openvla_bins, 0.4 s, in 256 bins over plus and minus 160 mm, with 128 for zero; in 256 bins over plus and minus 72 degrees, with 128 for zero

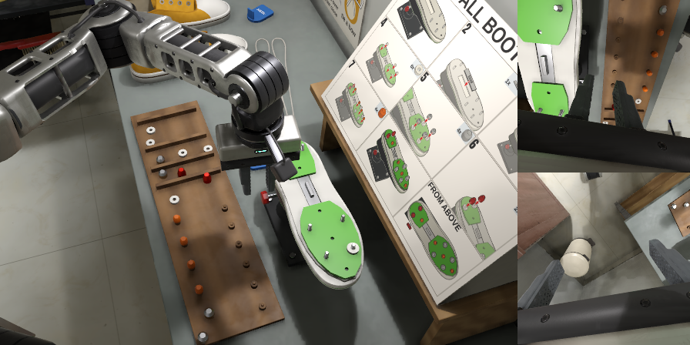R -147 245 464, 0 61 79, 9 -79 61, 110. L 0 18 837, 1 61 79, -98 14 -10, 26. Base. Camera 873, 0 -61 -79

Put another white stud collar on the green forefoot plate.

128 128 128 128 128 128 255 70 114 171 128 126 126 60 128 128 128
